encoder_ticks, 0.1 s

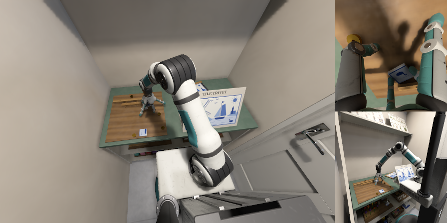R joints -25 41 96 0 43 2, 576 242 31, 0 0 -100, 92 40 0, 94, tips 0 -53 147, 107 -35 135, 34 45 147, -34 45 147, -113 -37 129. Torso joints 643. Base. Head -8 56. Camera 14 179 777, 55 -8 -83, -13 -99 0
1763,2515,3136,2047,2538,2069,94,0,-53,147,107,-35,135,34,45,147,-34,45,147,-113,-37,129,643,0,0,2048,1960,2685

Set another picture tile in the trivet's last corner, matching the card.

1764,2503,3135,2046,2552,2068,79,0,-54,147,110,-35,131,28,44,146,-28,44,147,-113,-37,130,643,0,0,2048,1959,2685
